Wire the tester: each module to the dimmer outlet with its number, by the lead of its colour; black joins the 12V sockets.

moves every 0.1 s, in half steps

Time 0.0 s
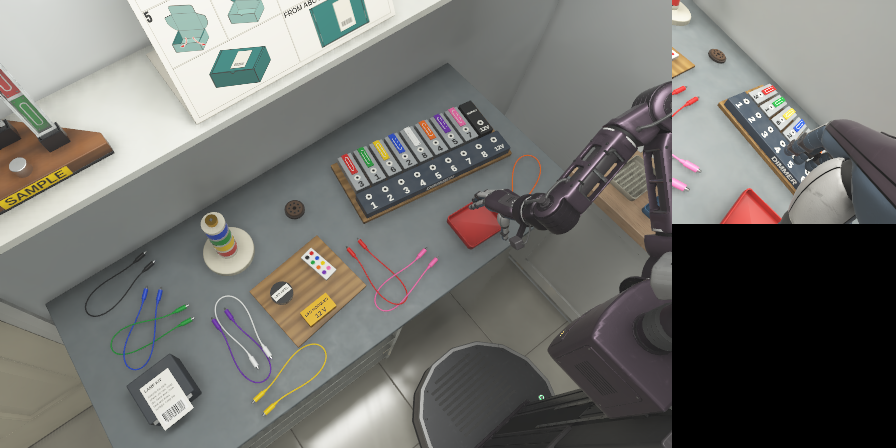C565 R584752367500600500439500579081t513490603i518589604m503590605r489590602l476588586e648682388

R499500498
Rm500499500
Ri498500500m500484499r500491501l500498501
Ri496500500m500463488r500464495l502480506
Ri496500500m501453468r502447473l505455497
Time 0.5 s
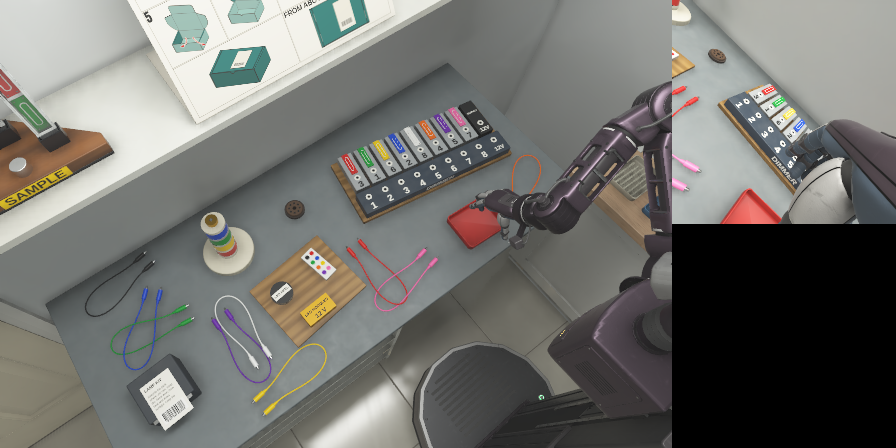C565 R584752367500600500439500579073t513490603i515589604m503561599r489564601l478575591e648682388

Ri497500500m502465463r502458456l506449473
Rm501485474l503469461
Rl501490471
Rm500499495l500500487
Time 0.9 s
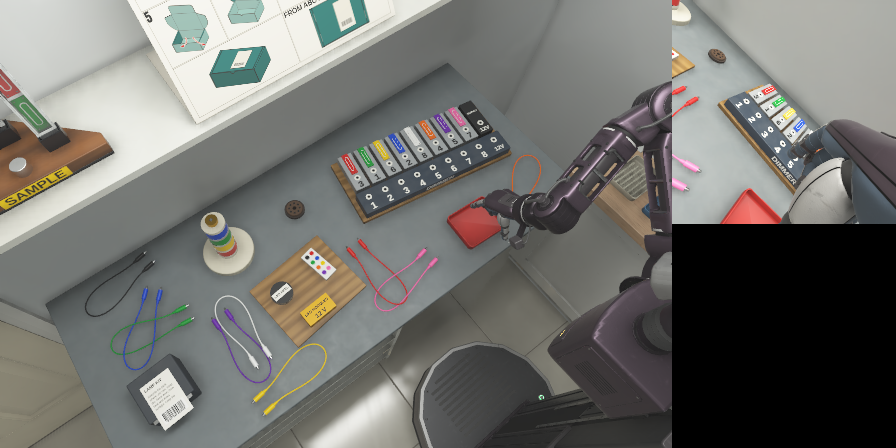C565 R584752367500600500439500579061t513489603i513589604m505537566r491534559l481532554e648682388

Rt500501500i500499500m500500496r500500496l501500495
R501498502500494500500t500508501i500491500e512494497
R506496510500488500500t500512496i500486493e532494500
R519498537500472500500t500514490i500485487e577512508
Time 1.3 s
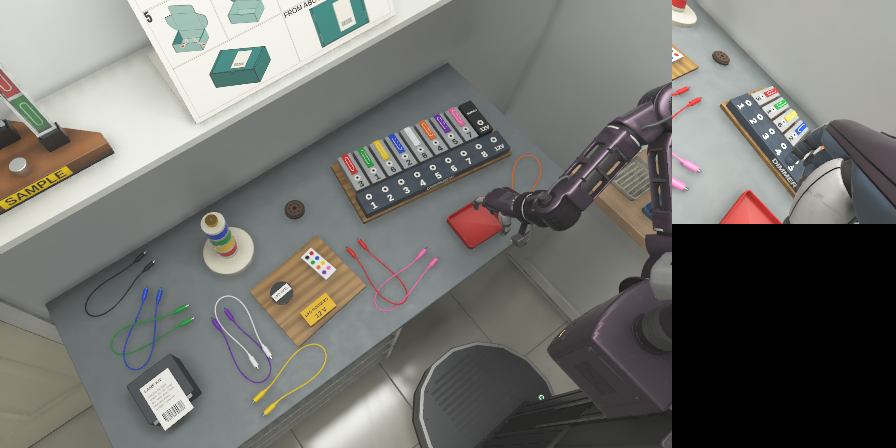C565 R585751368500600500435500576044t513500603i513575601m505537563r491534556l482533550e650681388

R535504568502458499500t500512487i500489488
R545526592502446499500t500511490i500490494
R548552597500444500500t501511495i501490498e635592514
R538564577500452500500t501510498i501489500e600592509
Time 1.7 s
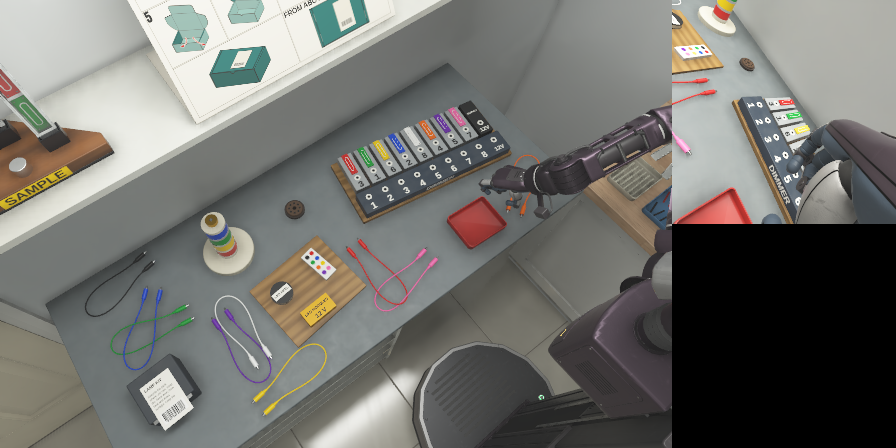C565 R593757385500600499414500551023t514514591i514562592m505537563r491534556l482533550e673692391

R524560549502466499500t501510500i501495500e559572505
R508538521503480501500t500504500i500499500
R500518504t500503498i501494497m500500498r500500498l500500499
Rt500499500i500498500m501500500r500500499l500501500
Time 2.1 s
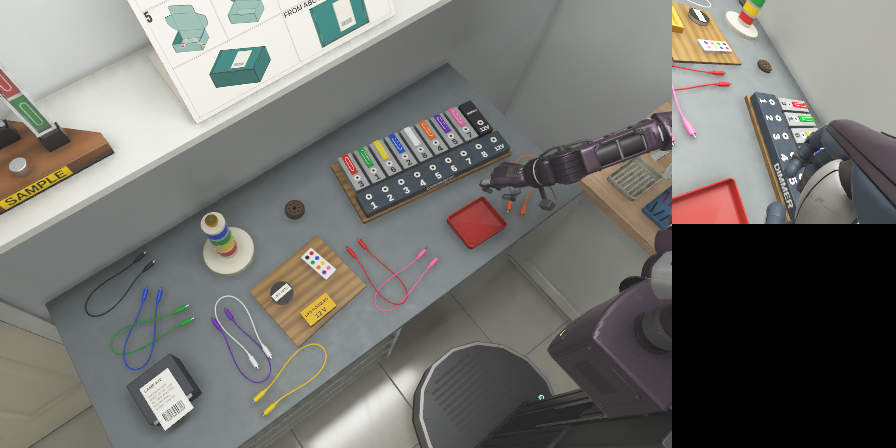C565 R595764390500600500408500540013t514521590i515556590m505537562r491534555l482533550e681701391

Rt500501500
Rt500507498i501493498m500500499r500500499l500500499
Rt500501500i500499500m499500500r500500501l500499500
Ri499502501
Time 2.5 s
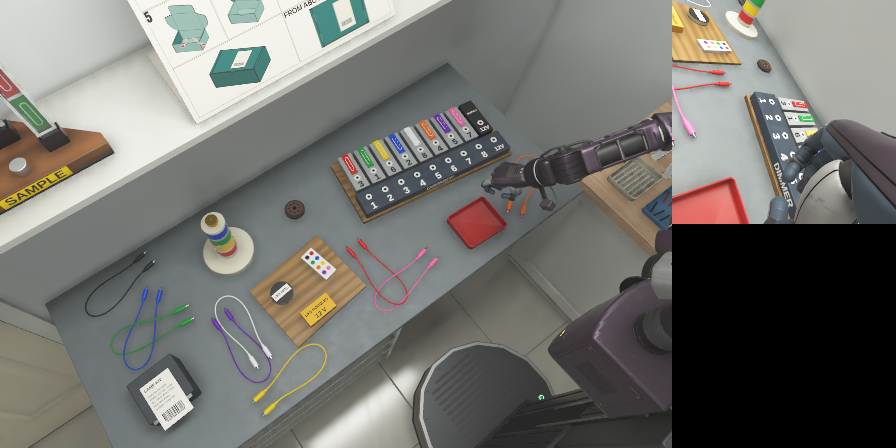C565 R595764390500600500409500540008t514524590i515553591m505536562r491533555l482533550e681701391

R497498495t500498501i499504501m500500501r500500501l500500501
R497498495
Ri500501500
hold
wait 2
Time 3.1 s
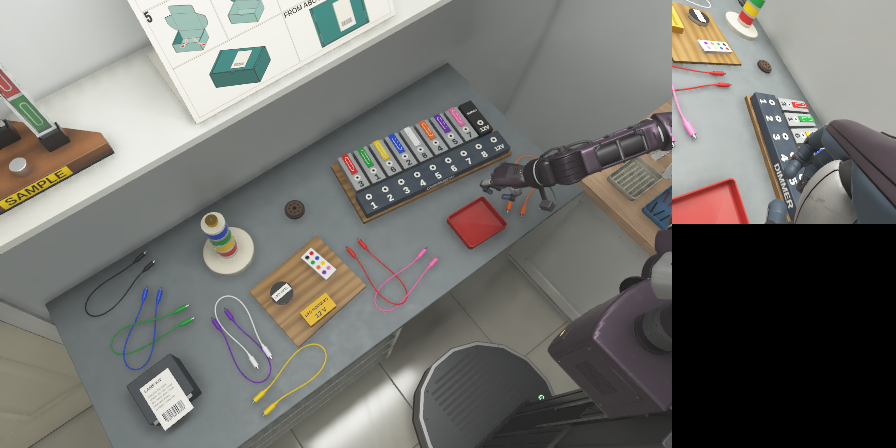C565 R595764389500600500409500540011t514523590i514556592m505536562r491533556l482533550e680701392

B502505502
B504514504
B507524507
R490500494501500497500 B509533510
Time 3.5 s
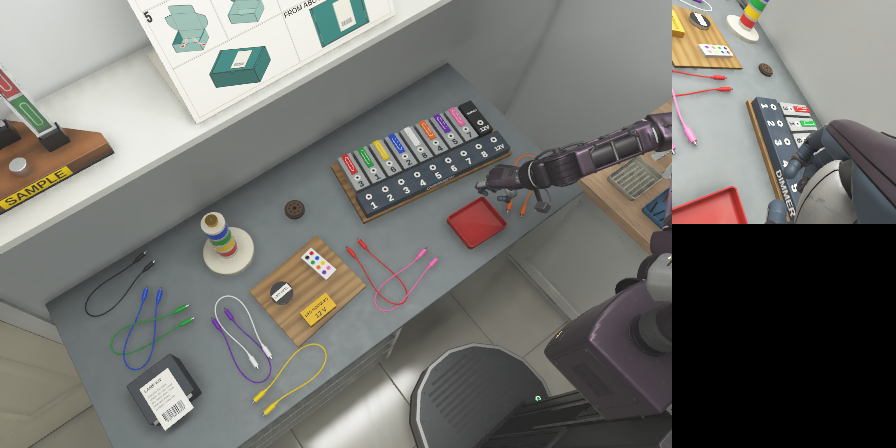C565 R592764388499600500408499540011t514523590i514557592m505536562r491533556l482533550e674701390

B512541513
B514549515
B516556517
B517562519
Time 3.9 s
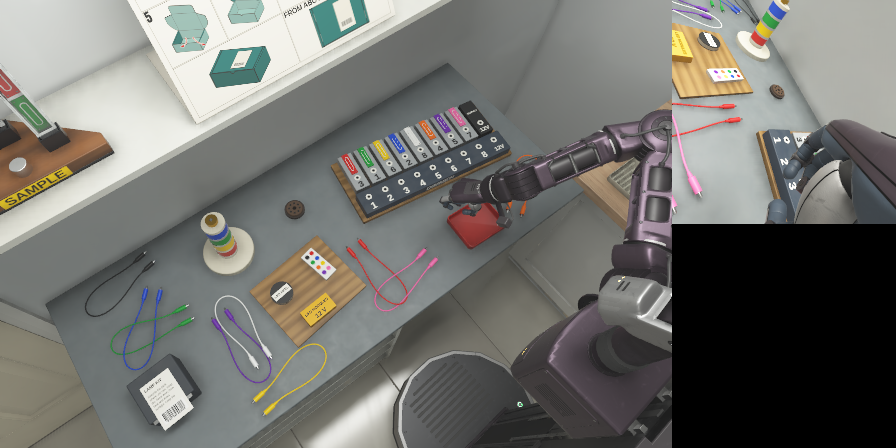C565 R567764378500600500407500536011t514523590i514557592m505536562r491533556l482533550e651701384

B518565521
B519570522
B520571522
B520571522
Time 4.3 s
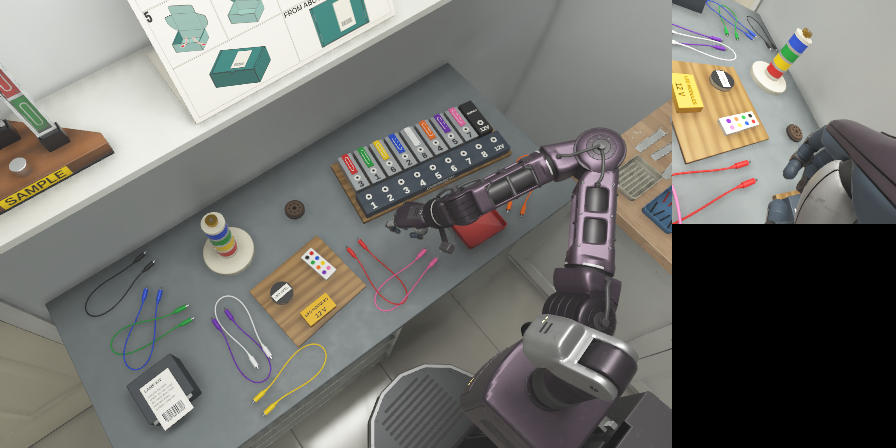C565 R534764362500600500405500530011t514523590i514557592m505536562r491533556l482533550e618701374

B519569522
B519568521
B518564519
B517560518
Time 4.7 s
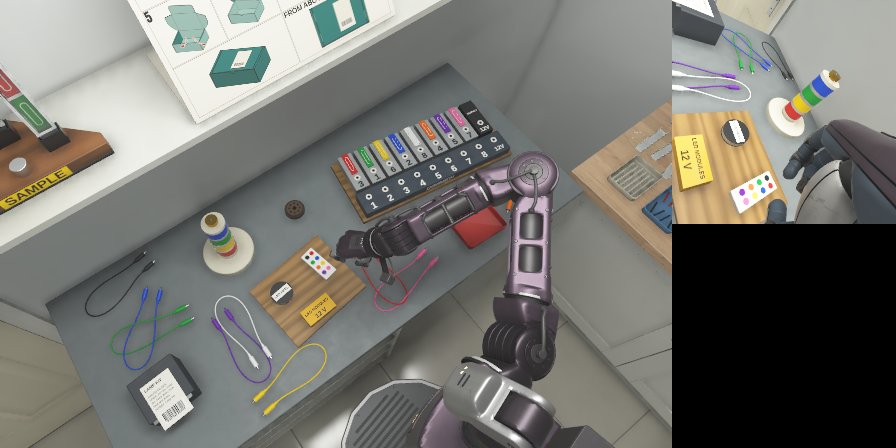C565 R503764345500600500403500524011t514523590i514557592m505536562r491533556l482533550e587701362

B515554517
B513546515
B511538512
B509529509
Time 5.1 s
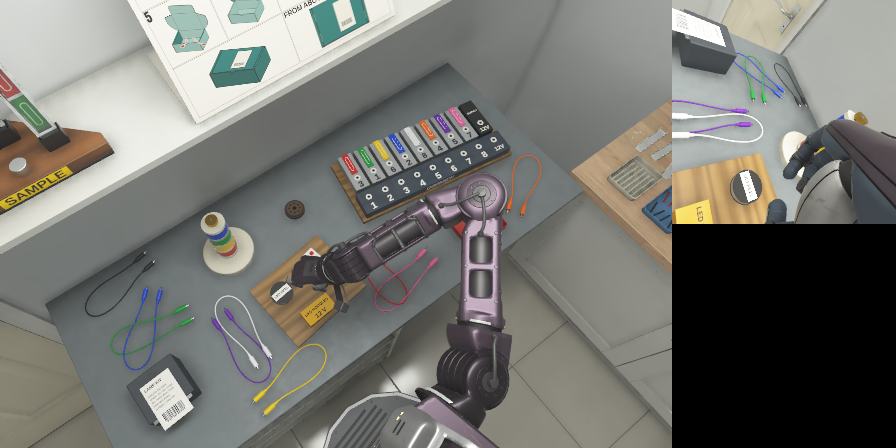C565 R481764331501600500402500520011t514523590i514557592m505536562r491533556l482533550e564701352

B506520506
B503510503
hold
hold
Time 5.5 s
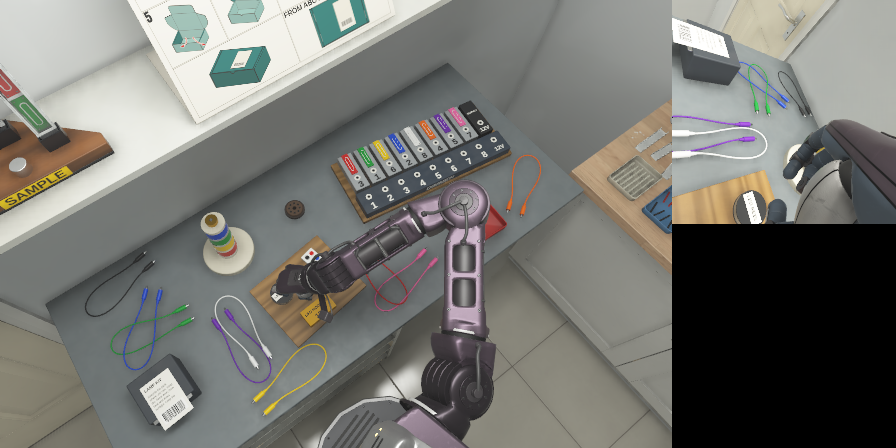C565 R475764328500600500402500519011t514523590i514557592m505536562r491533556l482533550e558701349

hold
hold
hold
R499498498498508501500
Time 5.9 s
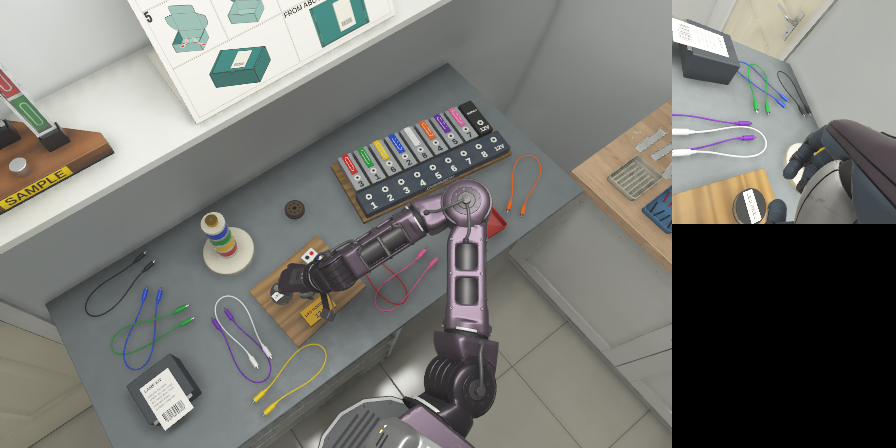C565 R476764328500600500402500519011t514523590i514557592m505536562r491533556l482533550e558701349

R507498505497518502500
R517496513494534501500
R527496522490548503500
R537496536490558506500
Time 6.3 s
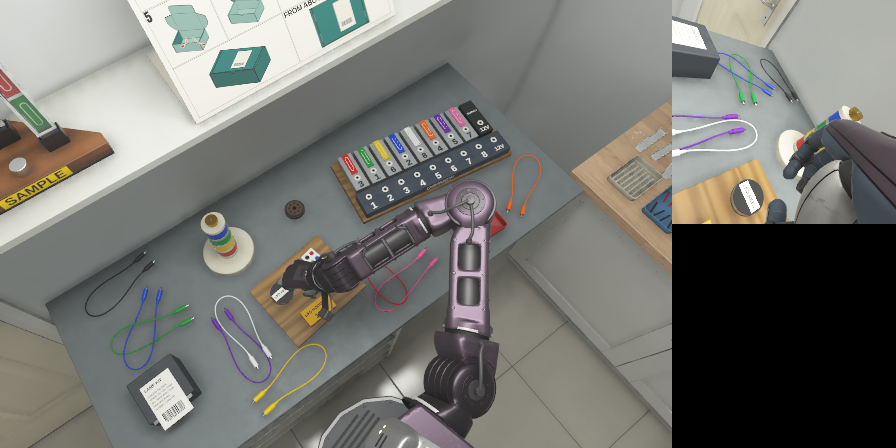C565 R478763330499600497407500537011t514523590i514557592m505536562r491533556l482533550e561703349

R551500547488564507500
R565504559489564509500
R574510568491564508500
R579518576492566510500
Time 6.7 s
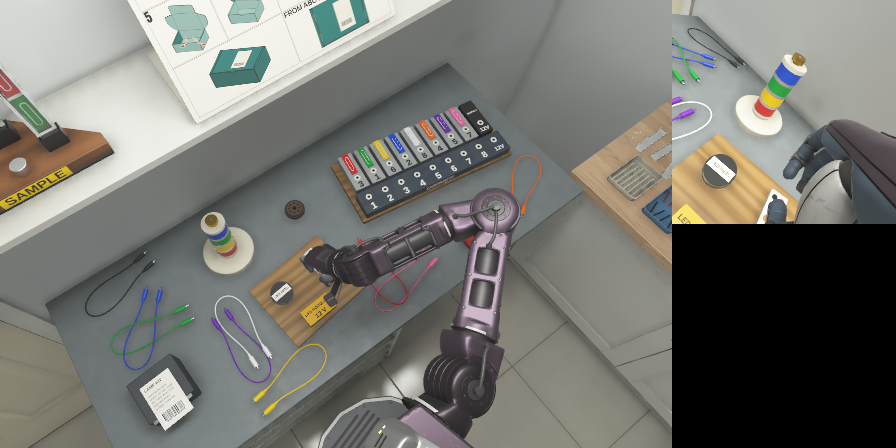C565 R489764341490599491430500571011t514523590i514557592m505536562r491533556l482533550e574709347

R578526582492566510500
R569536587493566511500
R560546590495564512500
R553558587498564513500
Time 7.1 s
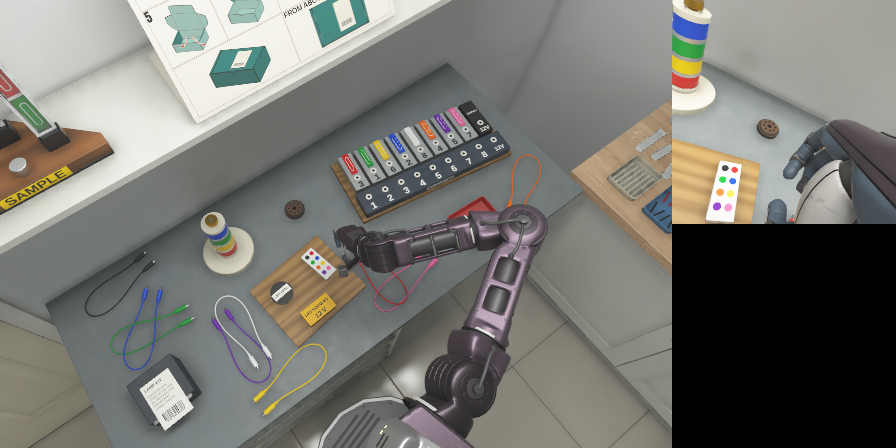C565 R502770357479597492466500594011t514523590i514557592m505536562r491533556l482533550e587716343

R554570580498564513500
R566584566500566512500
R577594548501564513500
R577604529503562512500
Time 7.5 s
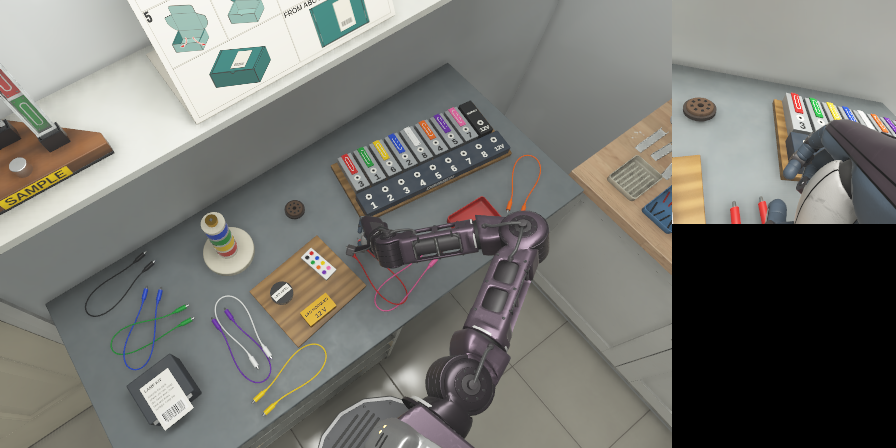C565 R514785371470595502507500600011t514523590i514557592m505536562r491533556l482533550e589720341

R566608517504556511500
R543588507503544510500e474524511
R523562503504530507500e478522510
R509532499502518503500
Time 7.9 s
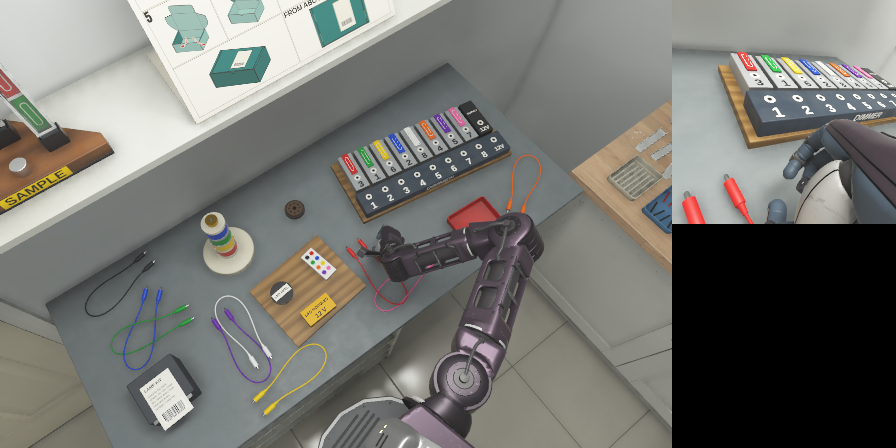C565 R524802374466593514536500593011t514523590i514557592m505536562r491533556l482533550e586724343

R502512499
hold
hold
R489506502
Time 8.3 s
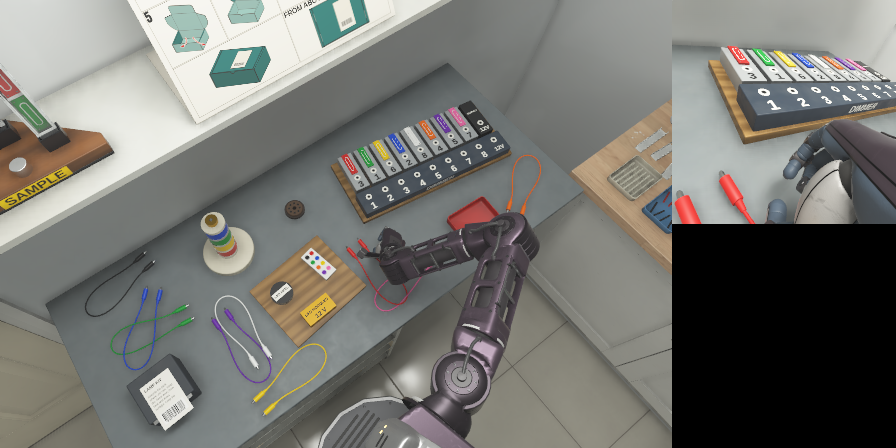C565 R524804374466593515540500592011t514523590i514557592m505536562r491533556l482533550e585725343

R479516508
R465532516499500498500
R458540522e450524518
R463542519e454530513
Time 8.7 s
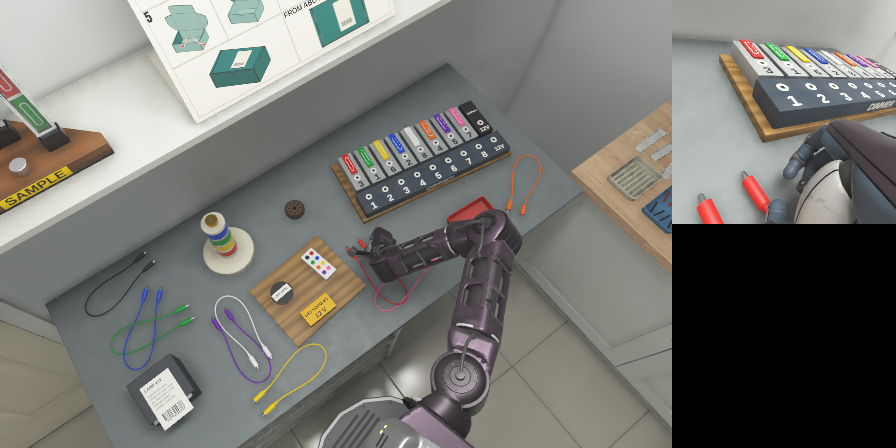C565 R518810377466593515540500592011t514523590i514557592m505536562r491533556l482533550e577728346

R477538511e467526508
R489528502
R496520498
hold
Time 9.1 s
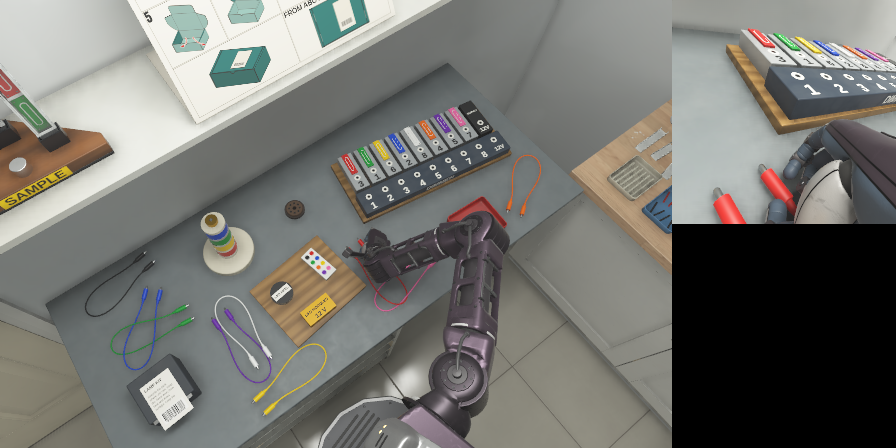C565 R516815378466593515540500592011t514523590i514557592m505536562r491533556l482533550e573731347

hold
hold
Rt501505500i501495500
hold
Ri500495500
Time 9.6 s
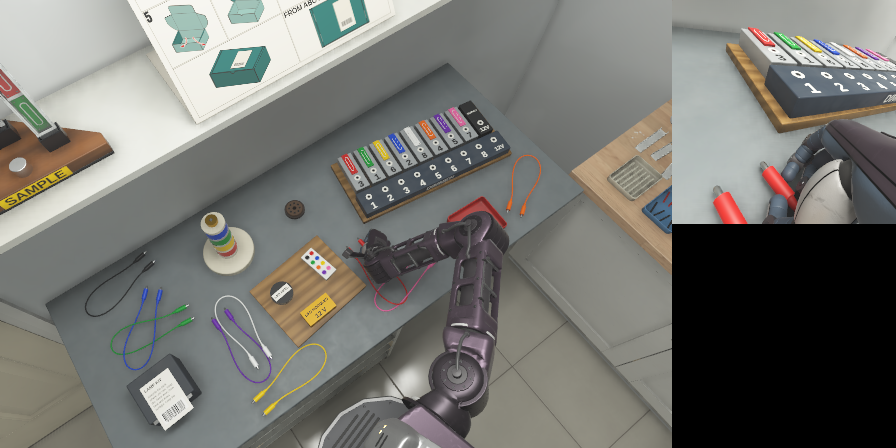C565 R516816378466593515540500592006t515527590i515553592m505536562r491533556l482533550e572732347

Ri500495500
Rt500497500i500499500
Rt500499499i501497498m500500499r500500499l501500499
R499500498t500503498i501496497m500500497r500500497l501500498
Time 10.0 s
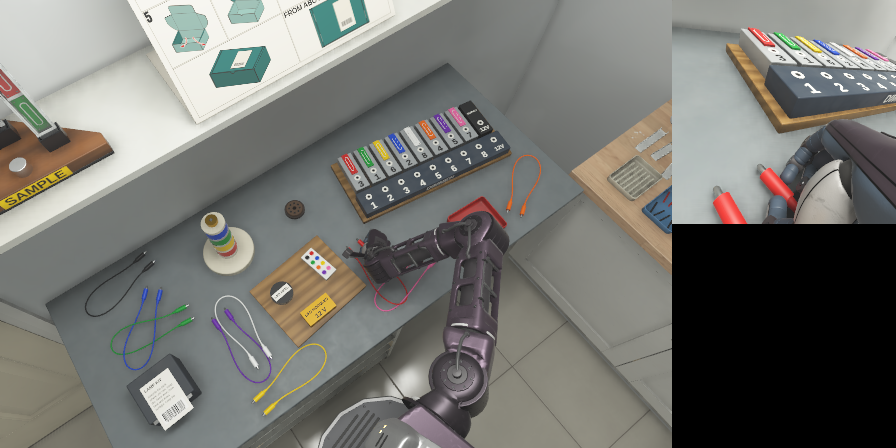C565 R516816378466593515540500592005t515526590i515550591m505536562r491533555l482533550e572732347

Rt500507498i501493497
Rm500500497l501500498
Rt501505498m500500497r500500498l501500498
R499498498t501505498i501494498r500500498
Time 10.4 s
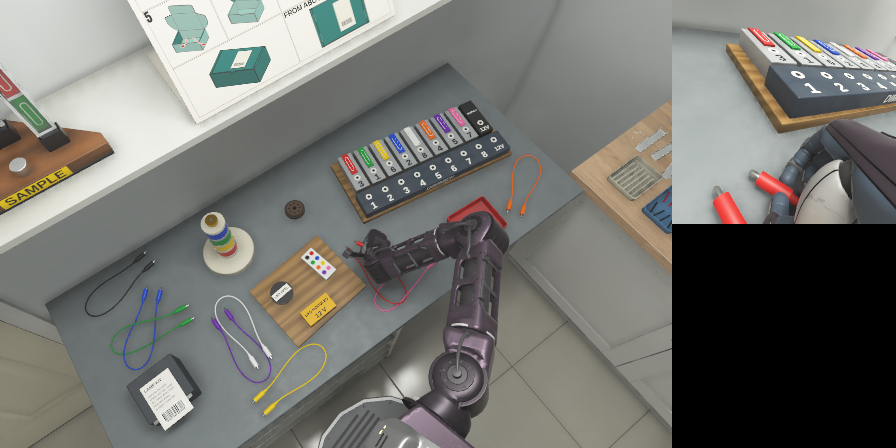C565 R516816378466593515540500592002t515528590i515548591m505536557r492533552l483533547e572732347

R499494498t501506498m500500497r500500498l500500498
R499490498r500500498l500500498
R499486498
R499484498m500500498r500500498l500500498
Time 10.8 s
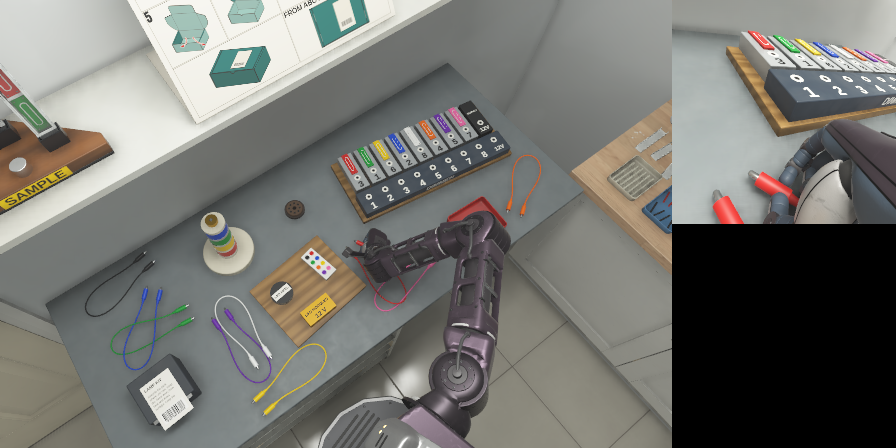C565 R516814378466593515540500592002t514528590i515548591m505536555r492533550l482533545e573731347

hold
hold
Rm500501499r500501499l500501499
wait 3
Rr500501499l500501499
R502498499
hold
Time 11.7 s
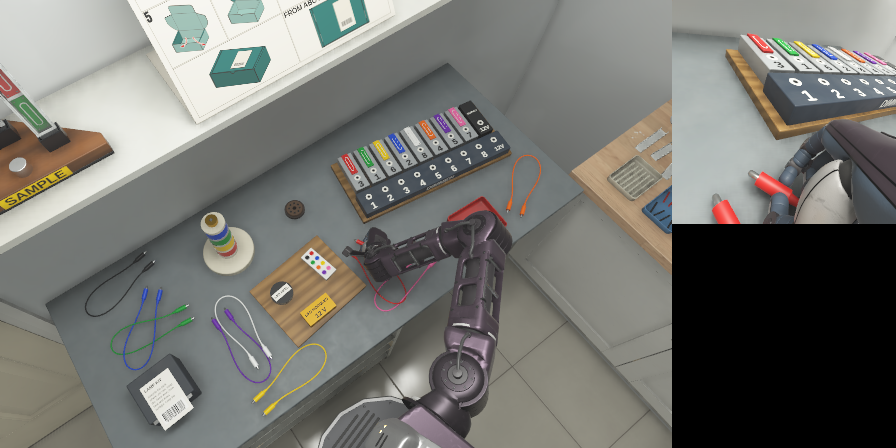C565 R516813379466593515540500592002t515528590i515548591m505537553r492534548l482534543e574731347

hold
Rr499501499
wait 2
R499488498500494496500t502512494i503488493m500500501r500500501l500500501
R497472499497486490500t503520487i504482486
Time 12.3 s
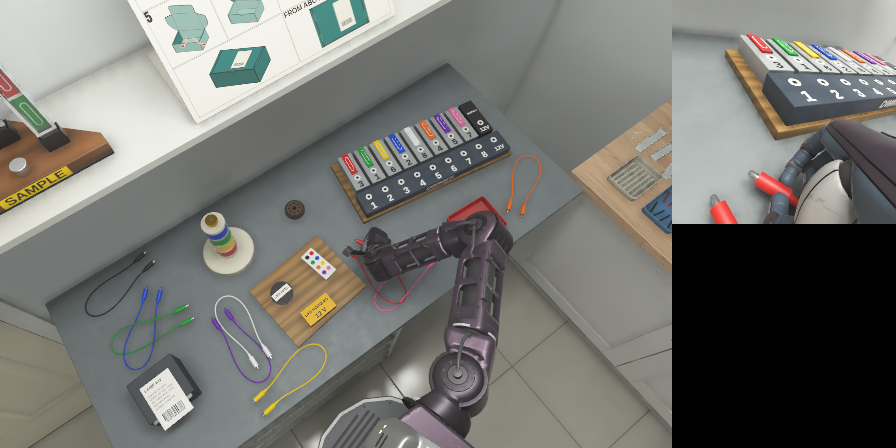C565 R517813379467593514539500592002t514528590i515548591m505537553r491536547l481535543e574730347

R496444500495472480500t504524483i506479482
R495422499493460472500t504525483i506478482r500501500
R495406499493452465500i506478481m500500499r500501499
R492400498495448464500t504525482
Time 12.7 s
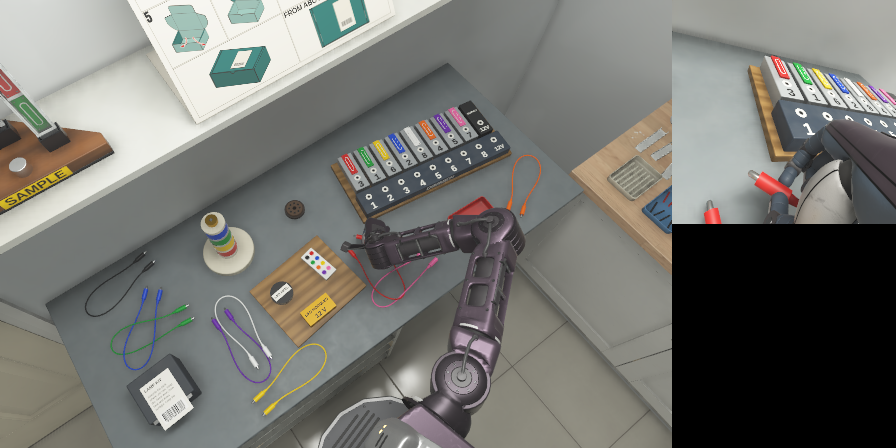C565 R516800379480598505517499598002t514529591i515547592m505537554r491536548l481535543e580724346

R491398496498446462500
R490396494502444460500
R490398492506444459500
R489400490509446460500
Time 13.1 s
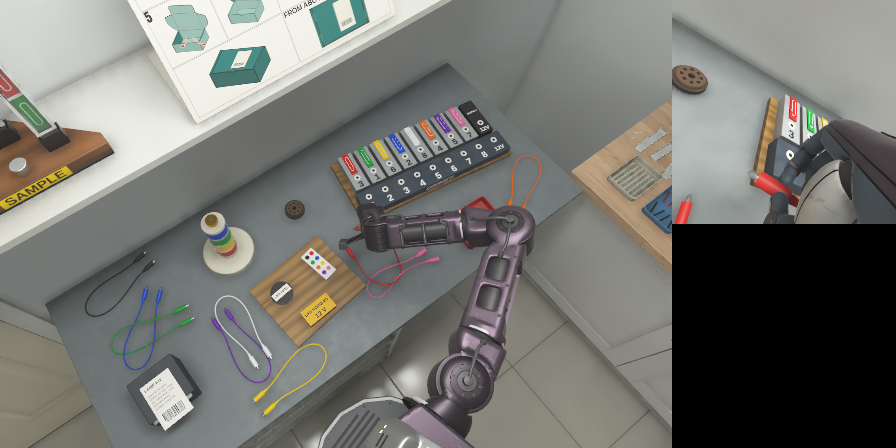C565 R515781378504600502482498598001t514529591i515547592m505537553r491536547l481535543e583720344

R488400488513446462500
R487400486516446463500
R490408487518450467500
R490416487517454469500e498446497
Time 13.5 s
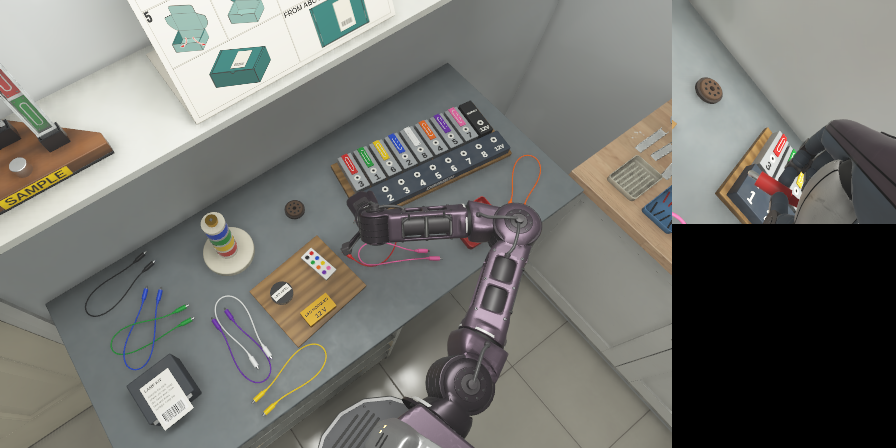C565 R514765376522596514453498588001t514529591i515547592m505537553r491536547l481535543e583716344

R492418486518456471500e503434494
R492410486522454473500e507440489
R490404483526450473500e514456487
R489400481530446476500e517470485
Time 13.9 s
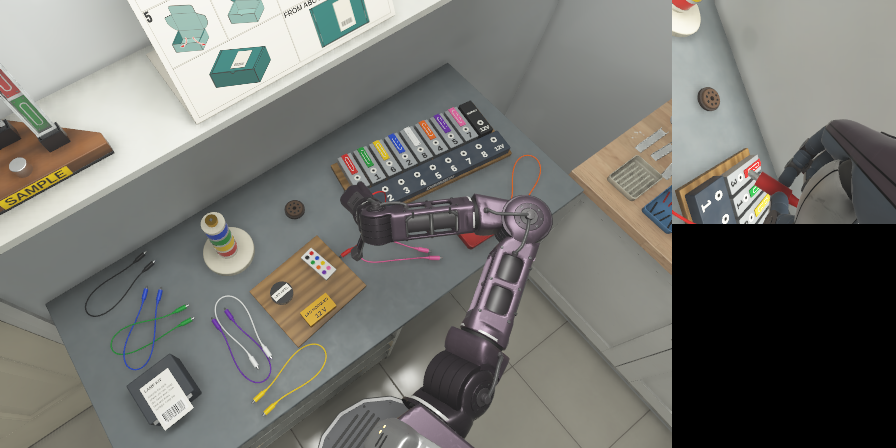C565 R513746375532587538426499567001t514529591i515547592m505537553r491536547l481535543e584705343

R491400480531446477500
R491400480533446481500
R491404480534448483500e525522492
R491406480536448486500e521528492
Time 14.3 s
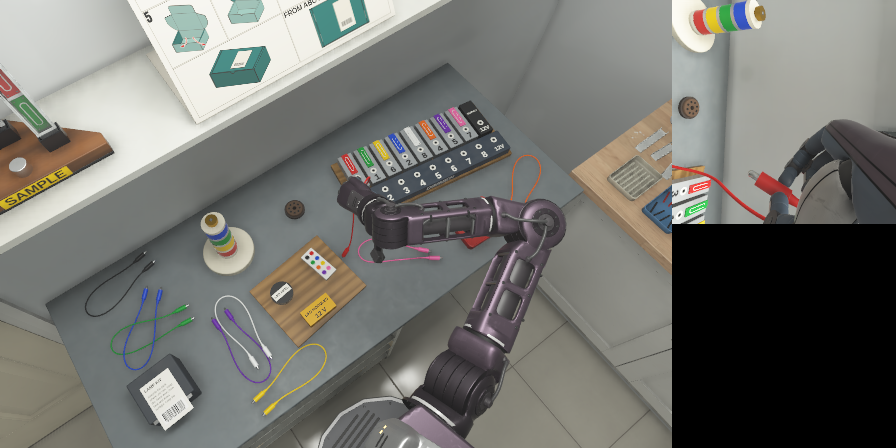C565 R511727372525572565407499537001t514529591i515547592m505537553r491536547l481535543e588704340

R493420481532456488500e522528494
R495438487524468493500
R495464491514480496500
R495482496
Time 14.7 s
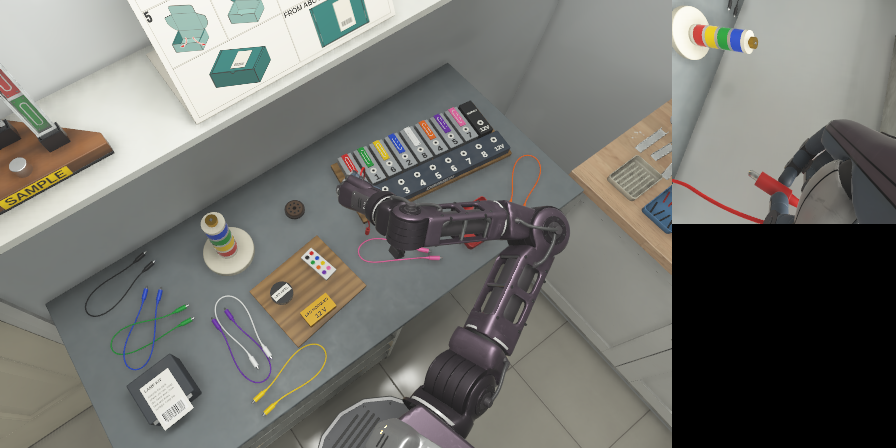C565 R510715370511559580401500514001t514529591i515547592m505537553r491536547l481535543e591707339

hold
hold
R499500498
hold
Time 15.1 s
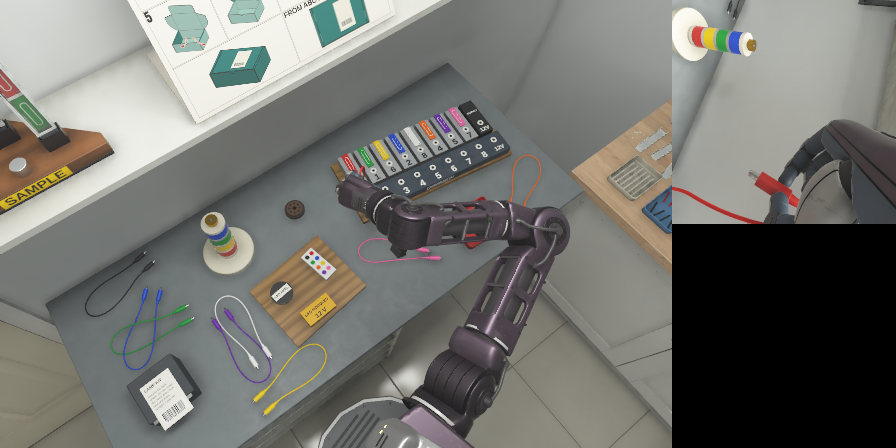C565 R510714370510558581401500513001t514529591i515547592m505537553r491536547l481535543e591707339

hold
hold
hold
hold
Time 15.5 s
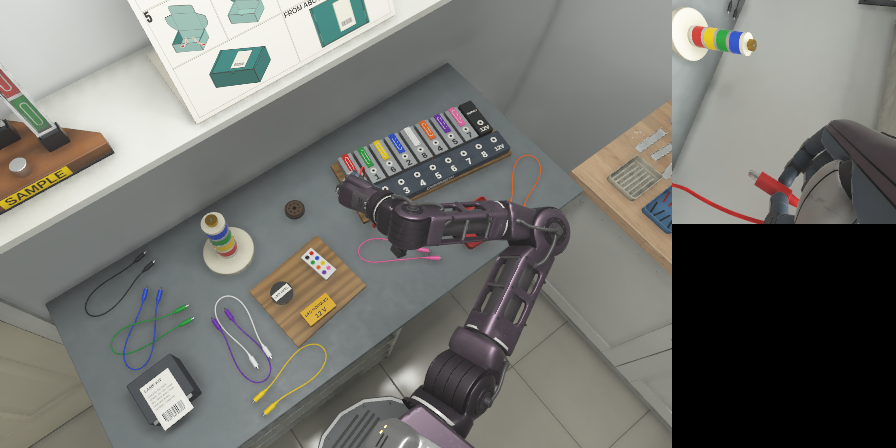C565 R510714370510558581401500513001t514529591i515547592m505537553r491536547l481535543e591707339

hold
hold
R498500497502500499500
hold
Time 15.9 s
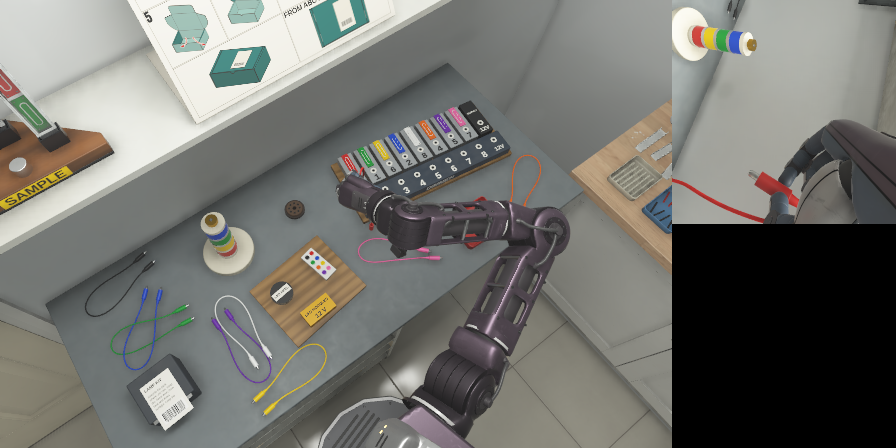C565 R510714370510558581401500513001t514529591i515547592m505537553r491536547l481535543e591707339

hold
hold
hold
hold
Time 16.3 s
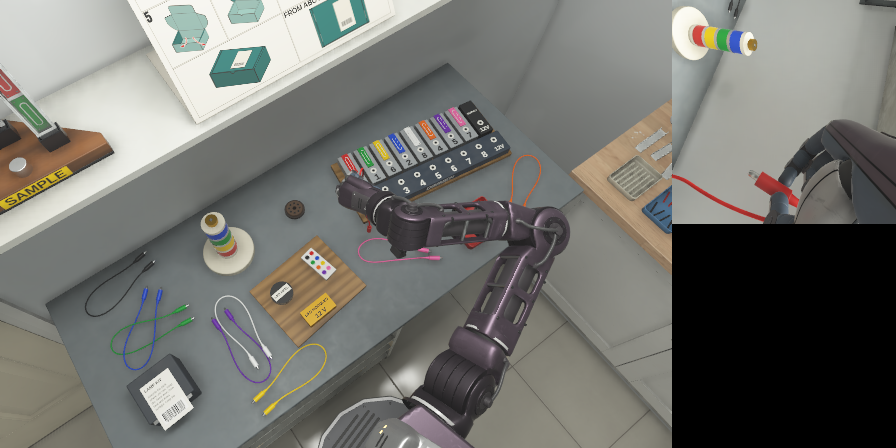C565 R510714370510558581401500513001t514529591i515547592m505537553r491536547l481535543e591707339

hold
hold
hold
hold
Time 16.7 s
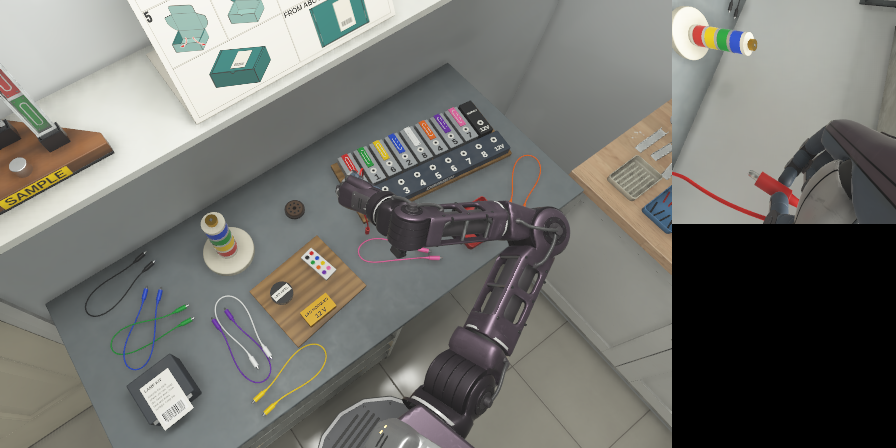C565 R510714370510558581401500513001t514529591i515547592m505537553r491536547l481535543e591707339

hold
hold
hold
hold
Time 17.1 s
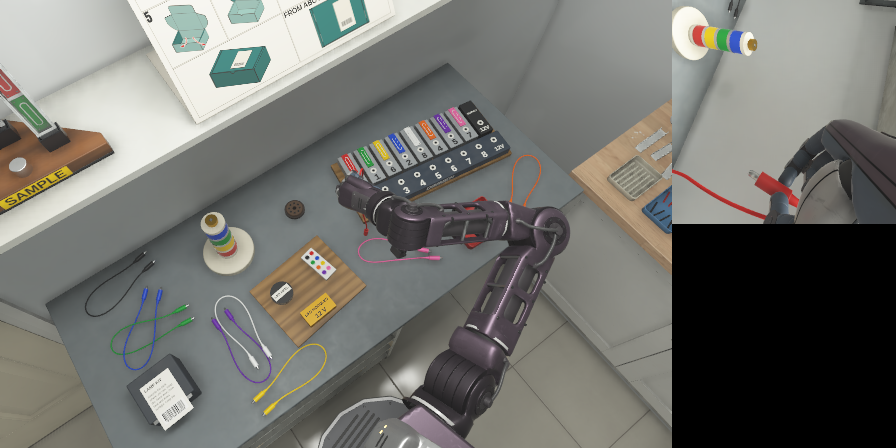C565 R510714370510558581401500513001t514529591i515547592m505537553r491536547l481535543e591707339

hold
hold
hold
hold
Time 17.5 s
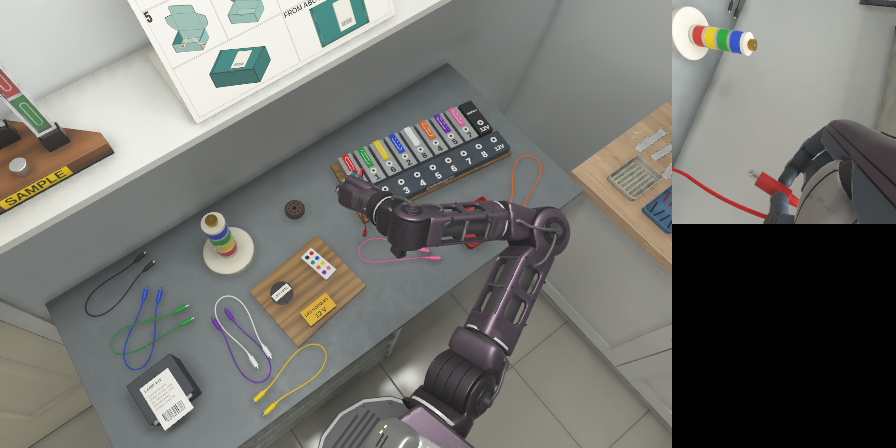C565 R510714370510558581401500513001t514529591i515547592m505537553r491536547l481535543e591707339

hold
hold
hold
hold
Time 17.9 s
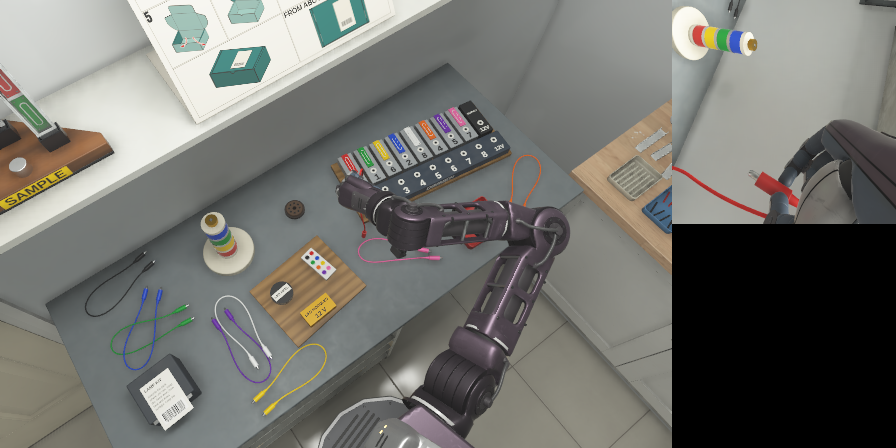C565 R510714370510558581401500513001t514529591i515547592m505537553r491536547l481535543e591707339

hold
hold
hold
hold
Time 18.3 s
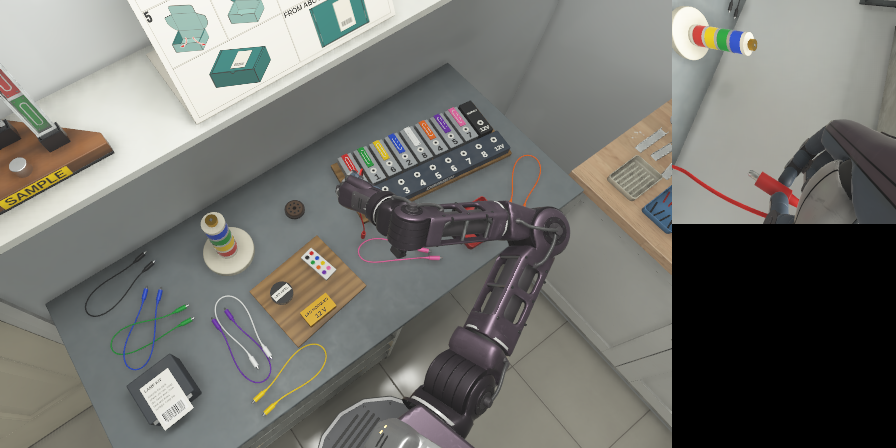C565 R510714370510558581401500513001t514529591i515547592m505537553r491536547l481535543e591707339

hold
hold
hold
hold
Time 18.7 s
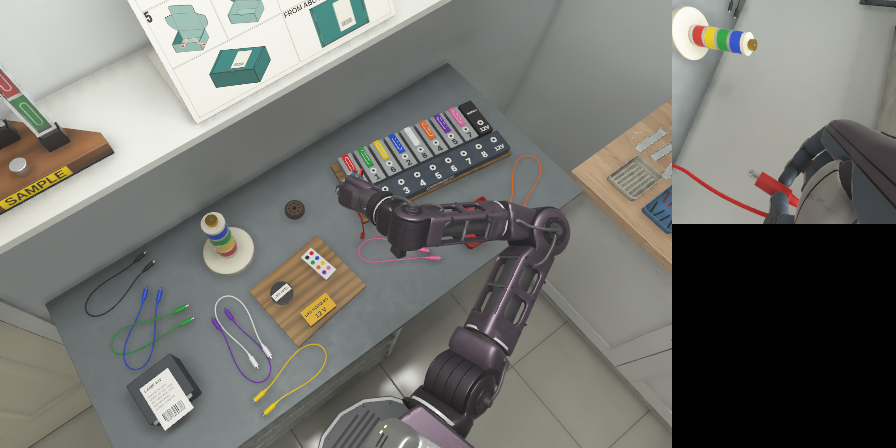C565 R510714370510558581401500513001t514529591i515547592m505537553r491536547l481535543e591707339

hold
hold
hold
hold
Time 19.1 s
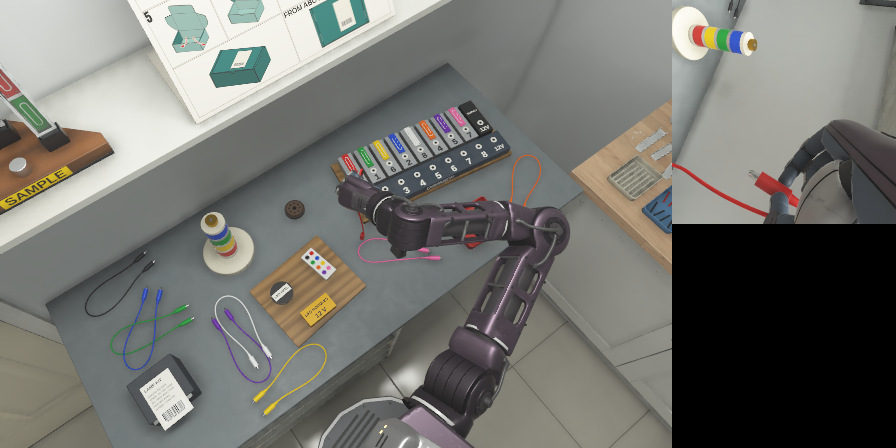C565 R510714370510558581401500513001t514529591i515547592m505537553r491536547l481535543e591707339

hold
R497498499
R489490509504498500500
R477480520509498499500
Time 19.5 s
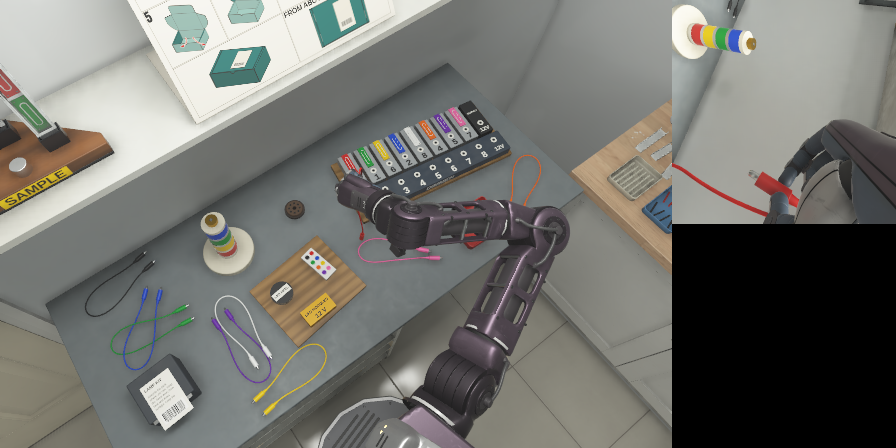C565 R509714371510557581401500512001t514529591i515547592m505537553r491536547l481535543e590707339

R451472547515496498500
R428470572520494498500
R412480591524492498500
R413494593524492498500
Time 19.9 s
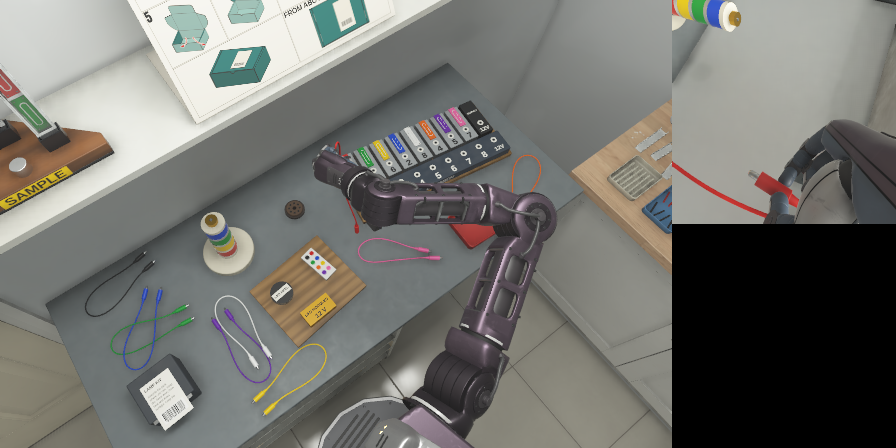C565 R496708385508546588400500509001t514529591i515547592m505537553r491536547l481535543e582699342

R431504573521494497500
R454508548516496500500
R477504520510496501500
R491502505
